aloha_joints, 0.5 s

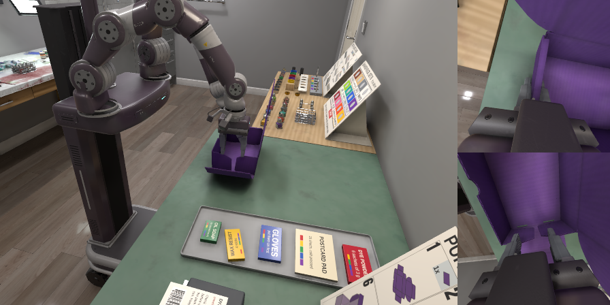R joints -12 33 23 87 0 36 -82, 479 -100 85, 1 0 -100, 100 7 1, 57. L joints -15 1 86 65 -77 9 95, 471 114 24, 46 3 -89, 8 -100 0, 14. Torso joints 690. Base. Camera 662 -918 574, -20 84 -51, 96 26 5
[-0.258, 0.012, 1.509, 1.132, -1.349, 0.152, 1.651, 0.15, -0.209, 0.578, 0.403, 1.525, 0.001, 0.622, -1.436, 0.60, 0.690, 0.000, 0.000, 0.000]

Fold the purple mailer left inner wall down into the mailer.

[-0.261, 0.049, 1.513, 1.094, -1.350, 0.153, 1.656, 0.31, -0.215, 0.609, 0.390, 1.490, 0.007, 0.644, -1.434, 0.61, 0.688, 0.000, 0.000, 0.000]
